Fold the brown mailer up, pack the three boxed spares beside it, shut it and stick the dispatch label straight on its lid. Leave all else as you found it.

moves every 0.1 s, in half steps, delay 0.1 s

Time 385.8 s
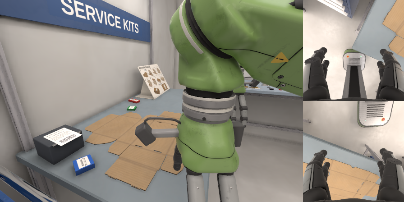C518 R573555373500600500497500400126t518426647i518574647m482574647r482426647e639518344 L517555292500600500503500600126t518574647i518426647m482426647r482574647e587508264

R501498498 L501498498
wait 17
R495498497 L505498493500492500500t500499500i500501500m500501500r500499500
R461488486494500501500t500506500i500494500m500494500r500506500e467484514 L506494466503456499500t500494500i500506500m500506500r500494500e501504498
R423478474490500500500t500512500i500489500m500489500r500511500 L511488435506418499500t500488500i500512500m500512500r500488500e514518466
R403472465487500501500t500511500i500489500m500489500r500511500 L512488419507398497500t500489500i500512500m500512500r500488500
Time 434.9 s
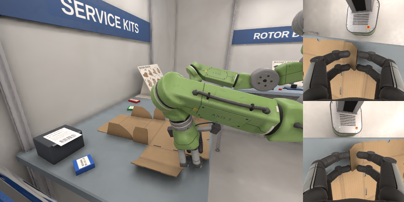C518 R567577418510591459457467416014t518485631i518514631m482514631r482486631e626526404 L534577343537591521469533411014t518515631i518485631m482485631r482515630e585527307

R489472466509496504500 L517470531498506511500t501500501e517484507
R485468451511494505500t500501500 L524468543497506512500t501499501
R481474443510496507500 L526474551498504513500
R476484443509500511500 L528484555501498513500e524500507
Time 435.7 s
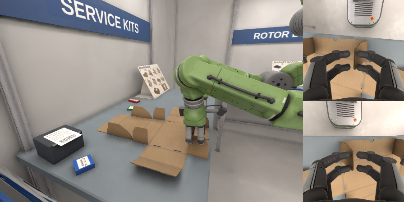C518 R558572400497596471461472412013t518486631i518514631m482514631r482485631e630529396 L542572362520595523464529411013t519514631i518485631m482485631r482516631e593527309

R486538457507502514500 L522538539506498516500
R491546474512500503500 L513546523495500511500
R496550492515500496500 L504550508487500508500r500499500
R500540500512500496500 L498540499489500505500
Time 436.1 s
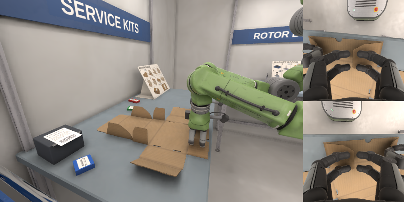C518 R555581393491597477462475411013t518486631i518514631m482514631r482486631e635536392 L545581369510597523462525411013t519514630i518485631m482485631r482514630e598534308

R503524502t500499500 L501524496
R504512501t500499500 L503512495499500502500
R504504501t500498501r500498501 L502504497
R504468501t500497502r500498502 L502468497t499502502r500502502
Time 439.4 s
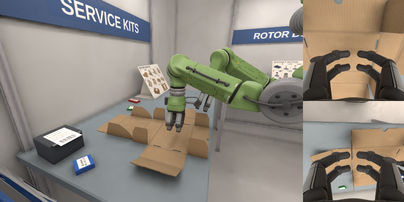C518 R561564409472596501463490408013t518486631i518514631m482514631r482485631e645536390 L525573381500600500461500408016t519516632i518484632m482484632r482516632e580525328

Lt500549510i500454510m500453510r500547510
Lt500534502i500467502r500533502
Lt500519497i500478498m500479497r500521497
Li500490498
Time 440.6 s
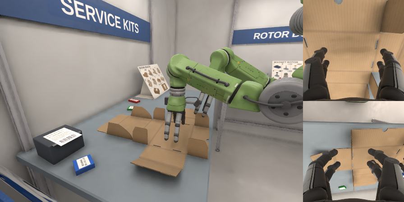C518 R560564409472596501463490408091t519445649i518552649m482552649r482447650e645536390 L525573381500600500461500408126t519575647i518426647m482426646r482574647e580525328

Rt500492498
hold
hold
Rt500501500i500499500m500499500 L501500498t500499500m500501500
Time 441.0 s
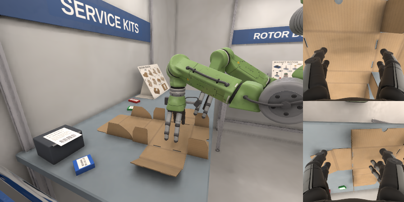C518 R560564409472596501463490408126t519426647i518573647m482574647r482427647e645536390 L525573381500600500461500408126t519575647i518426647m482426646r482574647e580525328

R503504499t500511500i500493500m500494500r500506500 L501506498t500493500i500506500m500507500r500494500
R503510499t500512500i500488500m500488500r500511500 L503514499t500488500i500511500m500511500r500489500
R501512498t500511500i500488500m500488500r500511500 L503518499t500493502i500510503m500510503r500489503
R500512500t500507500i500491500m500490500r500510500 L501518498t500501500i500500499m500500499r500500499
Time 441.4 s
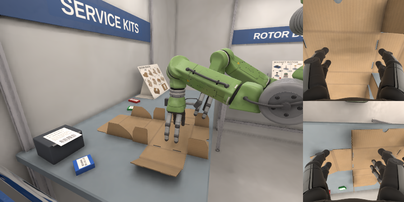C518 R561565409473596501463490408116t519435647i518567647m482567647r482433647e646537390 L525575380500600500461500408119t519568647i518432647m482433647r482568647e580526328

R502512501t500502501i500492502m500492502r500508502 L501518498t500500499i500502499m500501499r500499499
R503512499t500494500i500499500m500499500r500500499 L501516498t500499499i500500499
R501512498t500498499i500499499m500499499r500501499 L503518499t500496499i500502499
R501512498t500502499 L501518498t500491502i500513502m500514502r500486502
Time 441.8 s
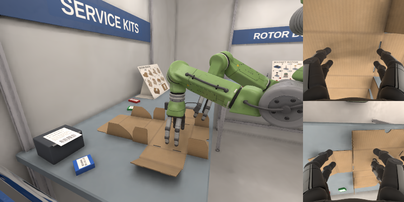C518 R561568409472596501463490408102t519439648i518557648m482557648r482443648e646538390 L525579381500600500461500408112t519565647i518437647m482436647r482564647e580528327

R503512499i500498500m500499500r500502500 L501520498t500499500i500501500m500501500r500499500
R503512499t500514501i500483501m500483501r500518501 L501522498m500498500r500502500
Rt500502500i500501500m500501500r500499500 L502526497t500503499i500494499
Rr500496500 L503536495i500494499r500506499
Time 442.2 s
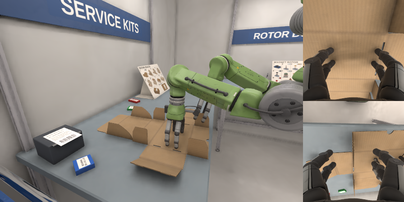C518 R561571409472596501463490408094t519443647i518553647m482554647r482446647e647539390 L525582381500600501461500408104t519562647i518442648m482441647r482558647e580529327

Ri500509499m500509499r500491499 L503536495i500493499r500506499
Li500491499r500507499
L502536494i500490499
Li500489499r500508500
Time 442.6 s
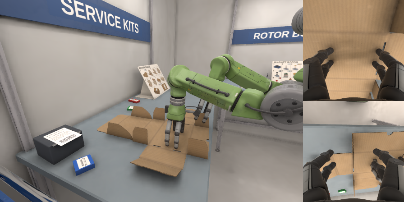C518 R561571409472596501463490408098t519443647i518557647m482557647r482443647e647539390 L525582381499600501461501408104t519563647i518442647m482437647r482560646e580530327

Li500488499
Lt499500500i500487499r500509500
R493502503 Li500487498r500509499
R491504503 Li500488498r500509499
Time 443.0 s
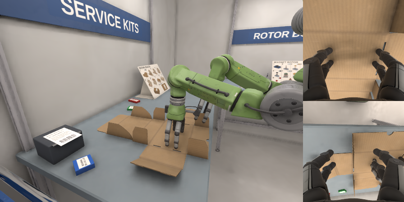C518 R561571409472596501463490408098t519443647i518557647m482557647r482443647e647539390 L525582381499600501460500408109t518563647i518438647m482437647r482560647e580530328

R488504504 Lr500509499
R488502504 Lt500499500i500503500r500509499
R492502502500500500500 Li500507501
L501534491i500507502r500501500
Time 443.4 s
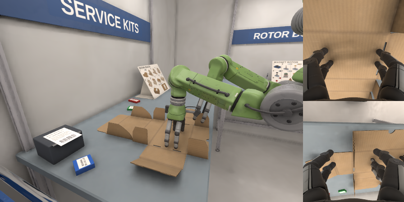C518 R560571410472596501463490408098t519443647i518557647m482557647r482443647e646539390 L525583382498600501460500408116t518563646i518431645m482437646r482568646e580530328

Lt500499501i500505501r500495501
Lt500497502i500507502m500504502r500494502
Rt500517500i500485501m500506500r500494500 Lt500493502i500513503m500510502r500489503
Rt500525501 Lt500489502i500518503m500516502r500485503
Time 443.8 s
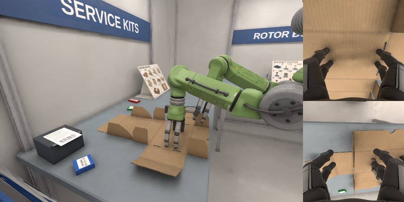C518 R560571410472596501463490408098t519443647i518557647m482558647r482443647e646539390 L525583381499600501460500408114t518564646i518434646m482437646r482567647e580530328

Rt500520502i500485501m500506500 Lt500488502i500519503m500517502r500483503
Rt500516501i500485499r500497500
Rt500516500i500485499m500501500 Lt500489502i500516503m500513503r500486503
Rt500517499i500485498r500499500 Lt500492501i500512502m500508502r500489502
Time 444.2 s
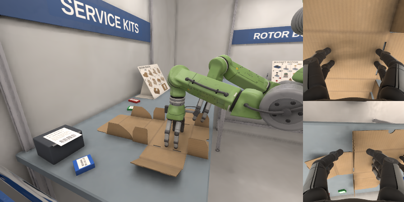C518 R560571409472596501463490408052t519470649i518537647m482564647r482436647e646539390 L525583381499600501461500408110t519562646i518437646m482441646r482565647e580530328

Rt500516498i500486497 Lt500494501i500509502m500505502r500492502
Rt500515498i500487498 Lt500496501i500507501m500503501r500495501
Ri500489498 Lt500497501i500505501m500501501r500496501
Rt500506499i500490498 Lt500498501i500504501m500500501r500497501
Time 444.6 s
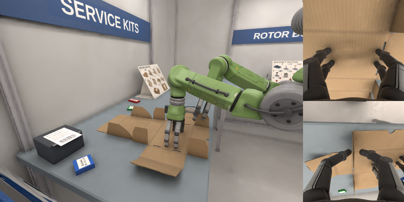C518 R560571409472596501463490408014t519490647i518520645m482564647r482436647e646539390 L525582381498600501461500408109t519562646i518437646m482441647r482565647e580530328

Ri500490498 Li500503501r500498501
Ri500490498 Lt500499501m500499501
Ri500490498 Li500502500m500498500
Ri500490497 Lr500499500
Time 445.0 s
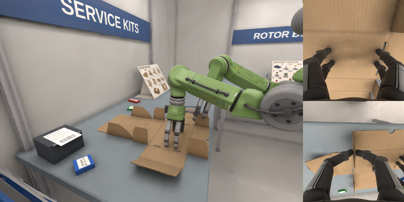C518 R560571409472596501463490408001t519493646i518510643m482564647r482436647e646539390 L525582381498600501461500408109t519562646i518437646m482441647r482565647e580530328

Rt500502499i500490497
R492498502t500504498 Li500501501
R484494506499500497500t500506497i500492497 Lm500497500
R472490510498500496500t499509496
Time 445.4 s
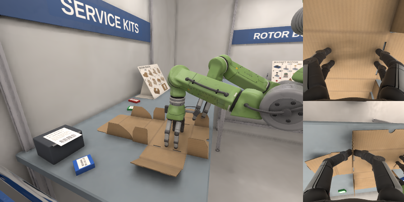C518 R559571410472596501463490408000t519491647i518506643m482564647r482436647e646539390 L525583381499600501461500408109t519562647i518437646m482441646r482565647e580530328

R461486515497500493500t499510495
R452488518497500491500
R445494521497500491500
R442502521496500492500
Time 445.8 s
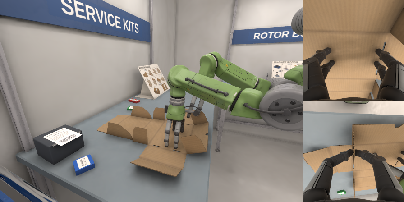C518 R552569412478598499462490408000t518493645i518507643m482564647r482436647e636536393 L525583381499600501461500408109t519562647i518437646m482441646r482565647e580530328

R445510521496500492500
R449518521497500493500
R453526519497500493500
R460530516497500493500
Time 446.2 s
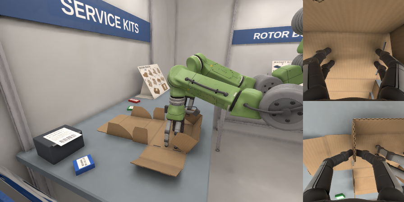C518 R542571416484599496462490408000t518494645i518508644m482564647r482436647e623533397 L525583381499600501461500408109t519562647i518437646m482441646r482565647e580529328

R469528513498500496500
R479522510498500499500
hold
R493504503500500500500
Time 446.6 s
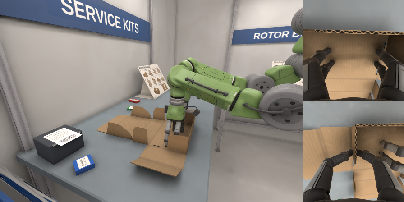C518 R538576418488599494462490408000t518494645i518508644m482564647r482436647e616532400 L525583381499600501461500408109t519562647i518437646m482441646r482565647e580529328

hold
hold
R494500501t500500501i500495498
R494498501t500500501i500499500
R494498501t500499500i500501500m500501500r500499500
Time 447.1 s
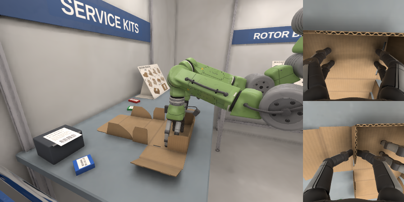C518 R538576418488599494462490408000t518493646i518508644m482564647r482436647e616532400 L525583381499600501461500408109t519562647i518437646m482441646r482565647e580529328

R492498502t500500499i500502500m500502500r500498500
R474498509499500497500t500499499i500502500m500503500r500497500
R453496519498500496500t500495499i500505500m500504500r500496500
R443494524498500496500t500483501i500518502m500508500r500492500
